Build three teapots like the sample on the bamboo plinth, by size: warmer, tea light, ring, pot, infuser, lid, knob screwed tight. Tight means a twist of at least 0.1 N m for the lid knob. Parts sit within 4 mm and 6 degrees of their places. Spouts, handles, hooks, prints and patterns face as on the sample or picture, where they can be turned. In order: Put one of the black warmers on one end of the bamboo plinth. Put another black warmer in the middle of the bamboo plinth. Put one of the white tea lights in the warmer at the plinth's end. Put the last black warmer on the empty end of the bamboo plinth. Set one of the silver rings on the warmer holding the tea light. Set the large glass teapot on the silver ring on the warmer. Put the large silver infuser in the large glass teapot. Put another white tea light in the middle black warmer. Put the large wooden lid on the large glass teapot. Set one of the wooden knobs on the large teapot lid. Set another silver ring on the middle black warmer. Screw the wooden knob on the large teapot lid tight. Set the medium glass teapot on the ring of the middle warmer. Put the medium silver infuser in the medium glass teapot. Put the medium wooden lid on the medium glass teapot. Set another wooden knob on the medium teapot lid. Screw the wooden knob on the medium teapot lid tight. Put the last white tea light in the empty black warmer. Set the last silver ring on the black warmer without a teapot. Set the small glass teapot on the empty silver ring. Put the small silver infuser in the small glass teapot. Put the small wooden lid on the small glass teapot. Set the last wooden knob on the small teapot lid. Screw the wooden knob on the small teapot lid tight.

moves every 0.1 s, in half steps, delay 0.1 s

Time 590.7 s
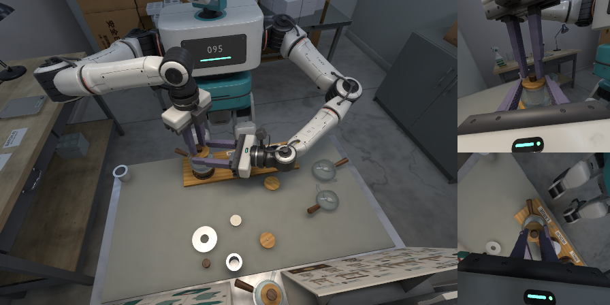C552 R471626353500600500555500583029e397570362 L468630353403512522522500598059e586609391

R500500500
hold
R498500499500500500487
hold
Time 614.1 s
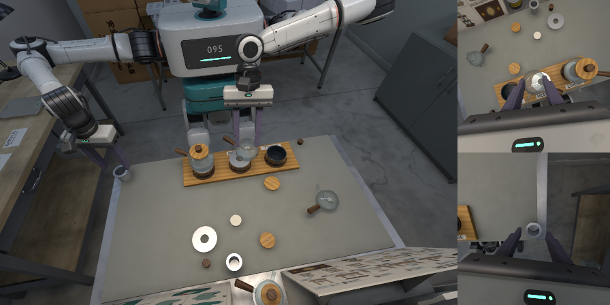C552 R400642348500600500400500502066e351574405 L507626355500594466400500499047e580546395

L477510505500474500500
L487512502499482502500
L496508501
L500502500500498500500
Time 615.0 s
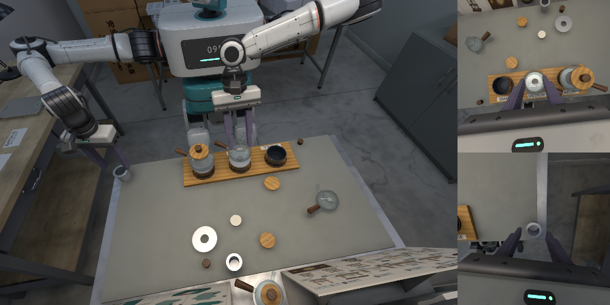C552 R400642348500600500400500502066e351574405 L503629356506594466402500482047e570544391

R500530500 L502520501
R500524500e498514499 L502516501
R499514502 L499508502
hold
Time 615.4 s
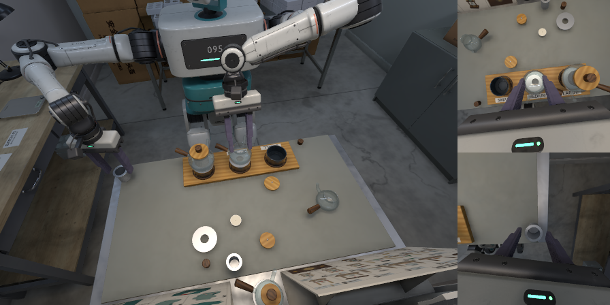C552 R400648348500600500400500502066e351576404 L503633356506594466402500482047e570546390

hold
L500500500
R500500500500500500481 L500500500502500501510
hold
hold
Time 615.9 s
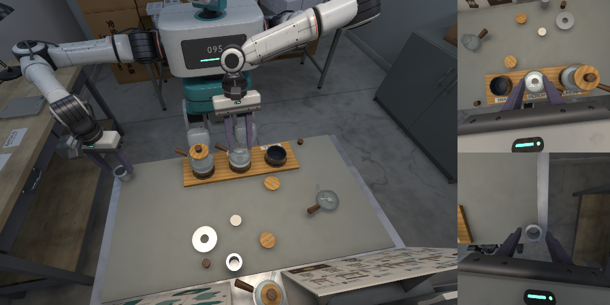C552 R400648349500600500400500502066e351577405 L503633357506594466402500482047e570546390

hold
hold
R500500500500500500497
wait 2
R503476499500496500500 L500486500e497488508
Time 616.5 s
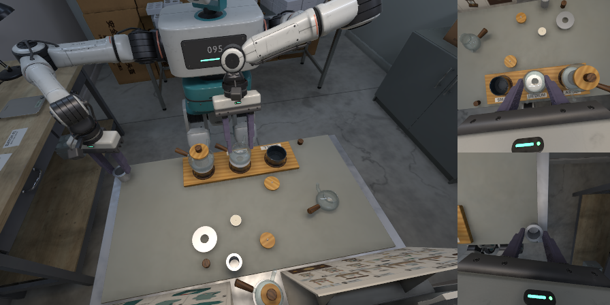C552 R400648349500600500400500502048e350577405 L503633357506594467402500482057e570546390

R503450499500490500500 L503472499
R506422500500484500500 L513466498498502499500
R514406503500478500500 L528472499
R531400502500476500500 L551480500496504499500
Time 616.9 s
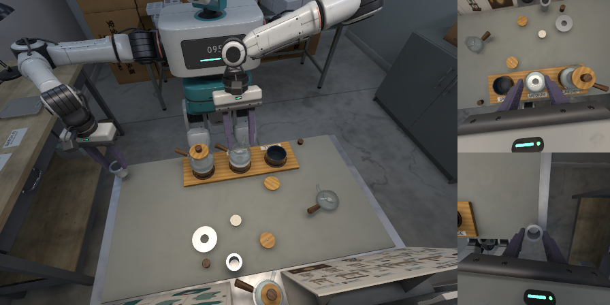C552 R401638349500600500400500495048e351575405 L504628356506594466402500482057e571544392

R549408504502474501500 L568488498496506499500
R571424507502474501500e534444461 L579494497496506499500
R588440508500474500500e544440456 L583496496496506499500
R598456510500474500500e549444453 L583496498494508498500
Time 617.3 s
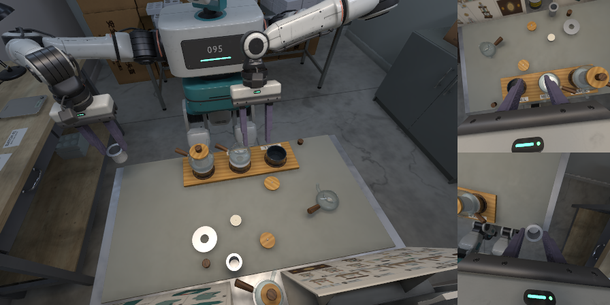C552 R411619349500600500403500476048e356565398 L518625356505593463401500486057e585546400

R604470510500474500500e557450449 L583496498494508498500
R607480508501476498500e563454449 L581498498496506499500
R607484508501476498500e569460451 L583500496496506499500
R609488509501474498500e575464453 L583500496494506498500
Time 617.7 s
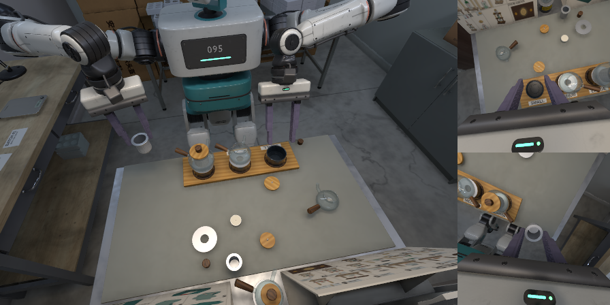C552 R434611352499600500410499457048e369553387 L536624355503591460400500492057e601552414

R608492511501474498500 L583502498496506499500
R608496511501474498500 L582502496496506501500
R609498509500474500500 L582502496496506501500
R609498509498474499500 L577504498496506499500
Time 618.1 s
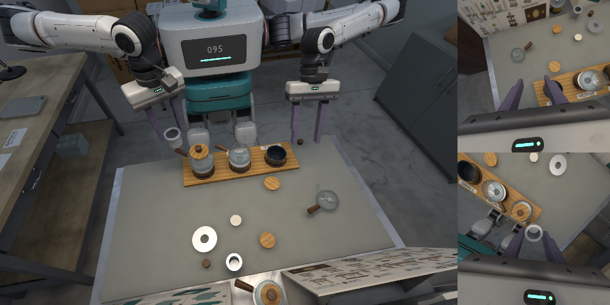C552 R457609354500600500420500440048e386546377 L554624354501590456400499497057e613564430

R608500511499476497500e594484472 L566508499496506499500
R609504509501476498500e596490477 L545512498496504499500
R609508509501474498500e599498481 L526516498
R602514509501474498500 L511510499
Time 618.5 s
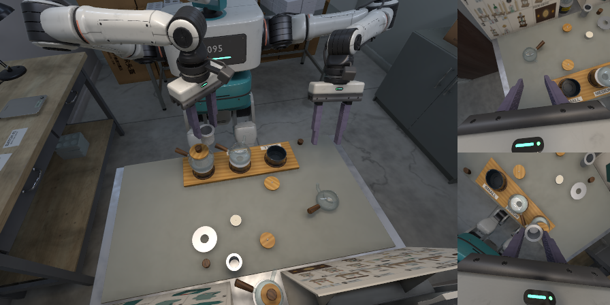C552 R481609356499600500433500426048e408543370 L568626354499589454400499501057e618573442

R592522508499476497500 L502502501
R566530505499482497500 L500500500
R535532503498488499500
R511520499
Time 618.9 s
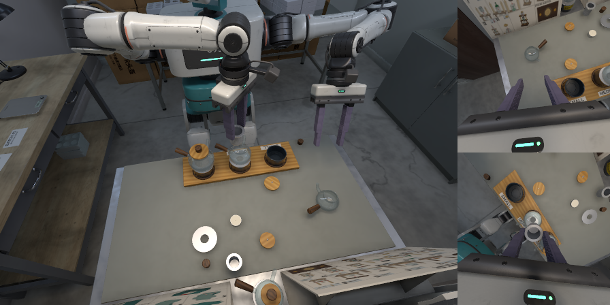C552 R501614358500600501447500415048e427546367 L570627354499588453400500501057e618575443

hold
R500500500501500498500
hold
hold
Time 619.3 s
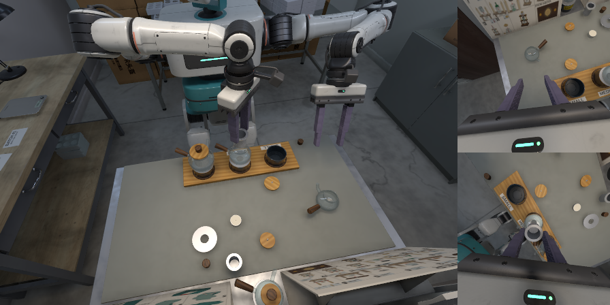C552 R503617358500600500449500414048e428547367 L569627354499588453400500501057e618575443

R500512500
R501524498
R501528498
R500528500
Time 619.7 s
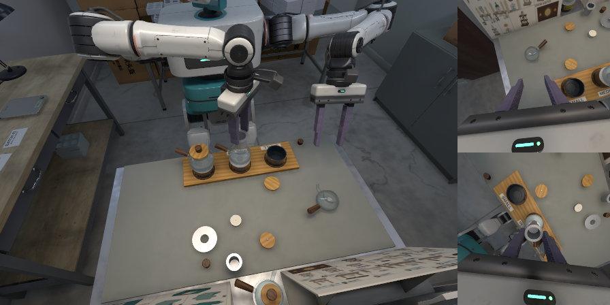C552 R503619358500600500449500414048e428548366 L569627354499588453400500501057e618575443

R500528500
R500528500
R500528500
R500528500
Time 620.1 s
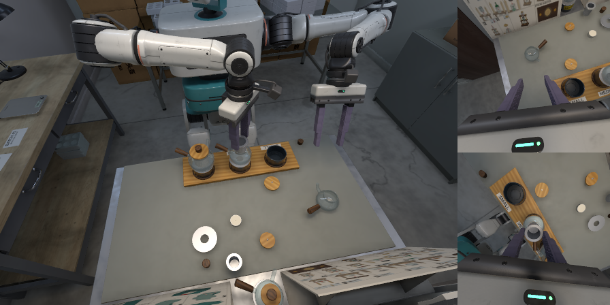C552 R503625358500600500449500414048e428551365 L569627354499588453400500501057e618575443

R500526500
R500522500
R500512500
R500504500
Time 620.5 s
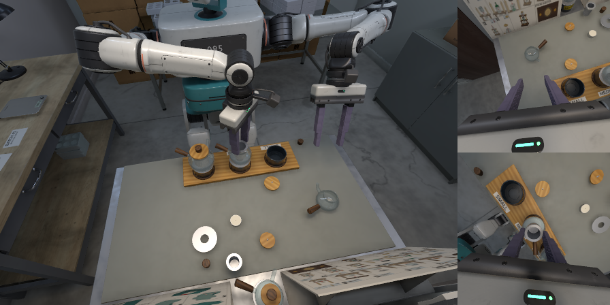C552 R503631358500600500449500414048e429553364 L569627354499588453400500501057e618575443

hold
hold
R499500502500500500510
hold
hold
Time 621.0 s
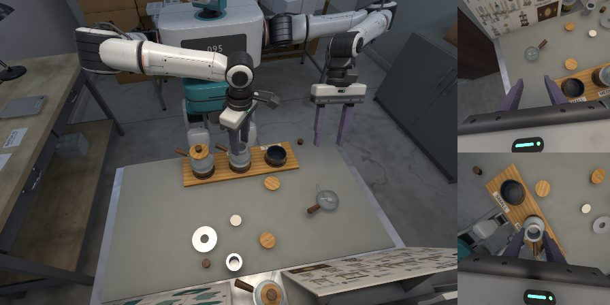C552 R503632358500600500449500414048e429553364 L569627354499588453400500501057e618575443

hold
hold
hold
R501488498
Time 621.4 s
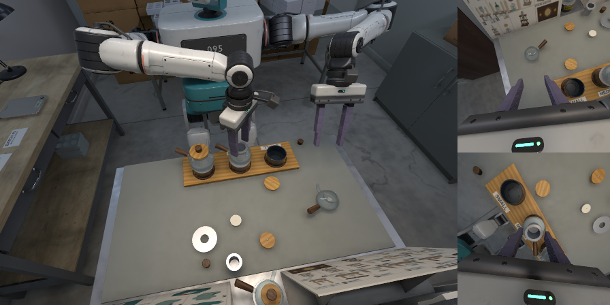C552 R503632358500600500449500414058e429553364 L569627354499588453400500501057e618575443

R501468498499504497500
R492444497497510495500
R477426492494516492500e457458521
R454428485491520489500
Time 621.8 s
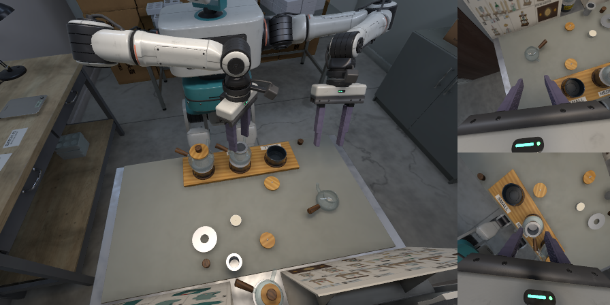C552 R502623357503600498444500417058e426550365 L570627354499588453400500501057e618575443

R429444478491522489500
R411462475491524489500
R405476475491524491500
R401484473491522491500
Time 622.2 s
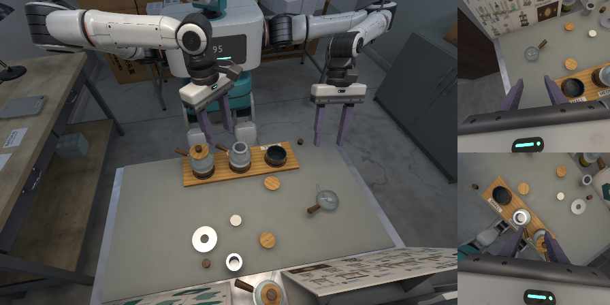C552 R485612352511599490431500428058e407544370 L569627354499588453400500501057e618575443

R402488471491522491500
R400492471490524492500e403516545
R400494471487524494500e407520551
R400496471487522494500e413530553
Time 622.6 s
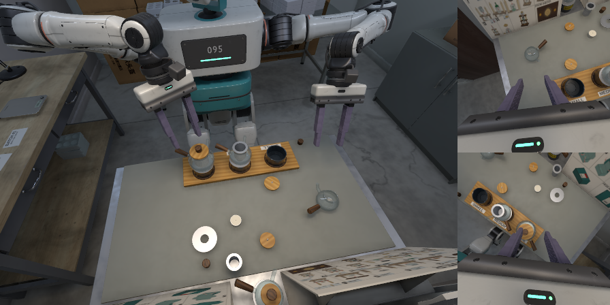C552 R464609346516597479419501441058e383547379 L569627354499588453400500501057e618575443

R399498473487522494500e418538555
R399498473487524494500e424544557
R398500470487524494500e432548559
R400502471487522496500
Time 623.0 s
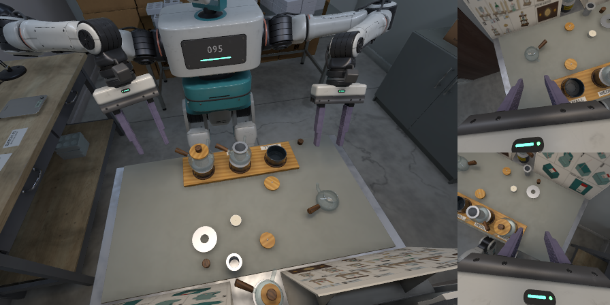C552 R442609340517593467410501456058e364556391 L569627354499588453400500501057e618575443

R404506472488522498500
R421508478490520499500
R446514486492514497500
R469514492494508498500
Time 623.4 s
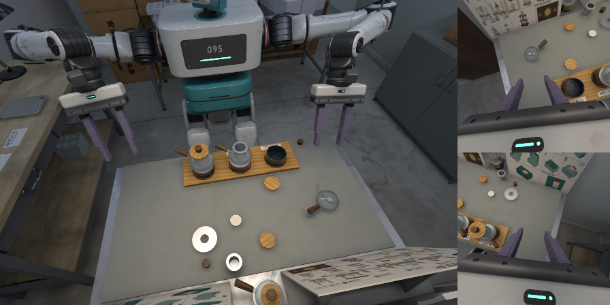C552 R422611335514589456404501471058e352569405 L569627354499588453400500501057e618575443

R489508496497504501500
hold
hold
R500500500
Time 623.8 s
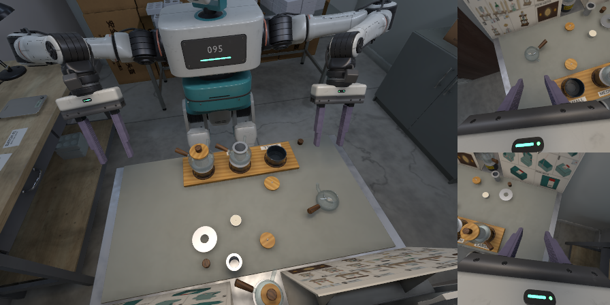C552 R420612334513588455404500472058e351570406 L570627354499588453400500501057e618575443

B500500503
B500500513
B500500528
R503500499 L502500501 B500500542
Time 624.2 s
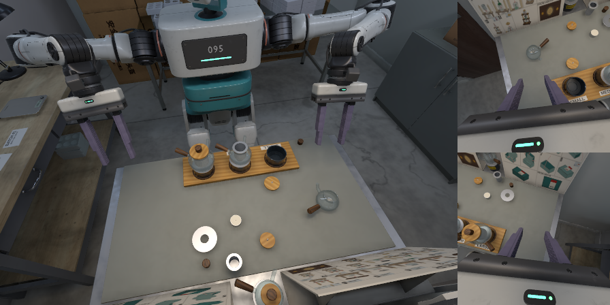C552 R423612332514588455405500470058e352570404 L572627356501588453400500498057e618575445

L501500503 B500500554
L501500503 B500500563
R502498501 B500500569
L502500501 B500500572
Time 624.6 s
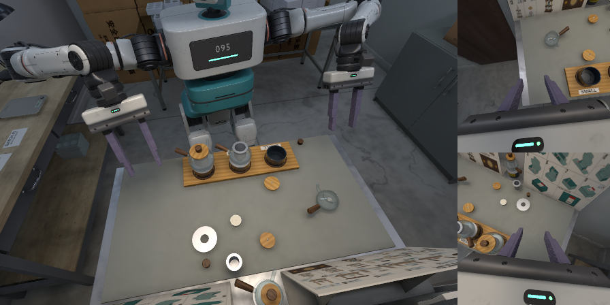C552 R445612324521588458411500454058e362570384 L588627374509588454402500481057e618575467

R502500501500498500500 B500500571
R500500500 B500500568
B500500561
B500500552
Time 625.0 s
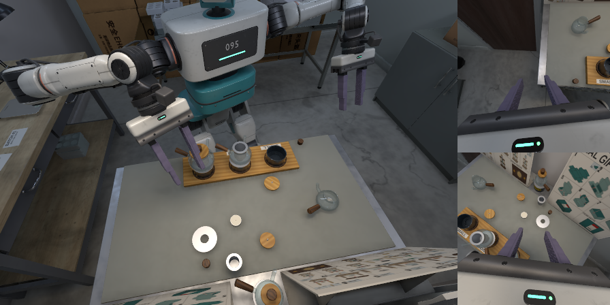C552 R474611320530589464424500435058e380570360 L602627399518588457408500461057e612575497

B500500540
R498500499 L499500497 B500500527
B500500512
R496500499 L499500497
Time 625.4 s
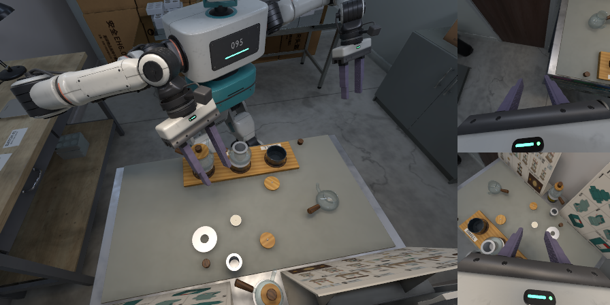C552 R489611320534588468431500427058e393570348 L608627412523588459413500451057e605575513

hold
R500500500500502500500
hold
R499500502500500500500
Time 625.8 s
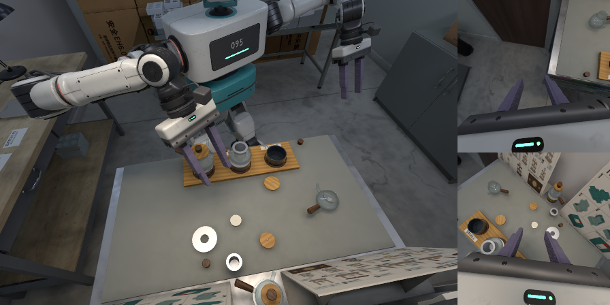C552 R488611320533588467430500428058e393570348 L608627412523588459413500451057e605575513

hold
R500500500
hold
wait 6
L485494487500504500510
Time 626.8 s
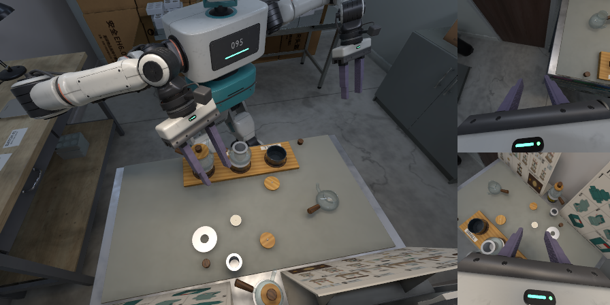C552 R488611320534588467431500428058e393570348 L608627412523588459413500451057e605575513

L468488468500510500500
L446490448500516500500
L432498433500522500500
L422504425500524500500e511454415
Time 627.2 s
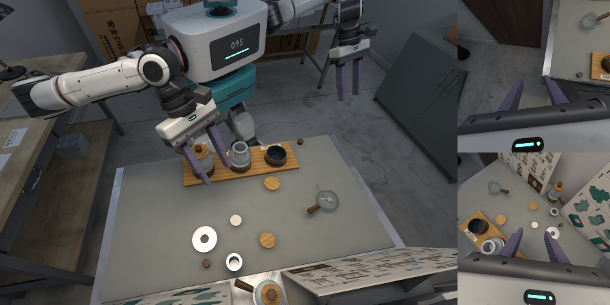C552 R488611320534588467431500428058e393570348 L601625405520588458410500457057e607570506

L420506423500524500500e506454407
L420506423500522500500e502462406
L420508423497522501500e496472406
L420510423497524501500e491478406
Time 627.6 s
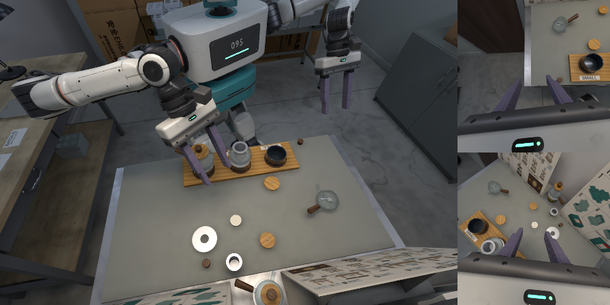C552 R488611320534588467431500428058e393570348 L584627389513589456404501474067e609561486

L420510425497524501500e486486404
L422510425498524499500e481490407
L422510423500524500500e476496408
L420512423499524502500e471500410
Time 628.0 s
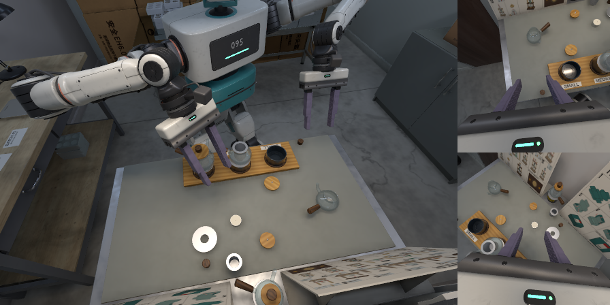C552 R488611320533588467431500428058e393570348 L566629372505589454400500491067e605557464

L422514425497524501500
L422516425498524499500
L424520426498524499500
L423526428497522501500
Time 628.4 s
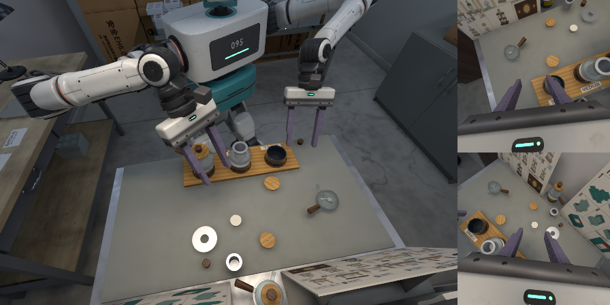C552 R488611320533588467431500428058e393570348 L549632356496589454400500509067e598558444

L427530429497522501500
L436546439500522500500e456534437
L449558451500522500500
L472558472498516499500
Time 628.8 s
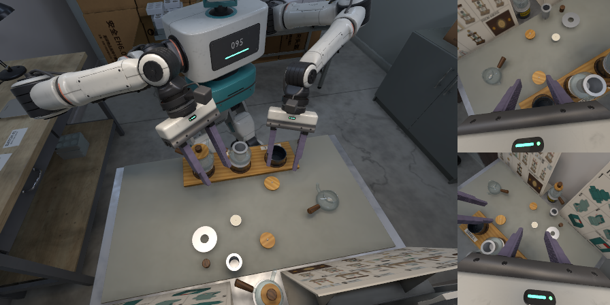C552 R488611320533588467431500428058e393570348 L532640341488589456404500526067e587565428

L489546488497510501500
L499526497497506501500
hold
hold
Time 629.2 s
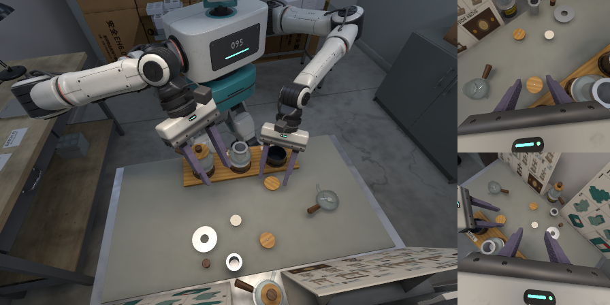C552 R488611320534588467431500428058e393570348 L528649337483588456406500535067e585571423

hold
hold
L502516501
L500530500
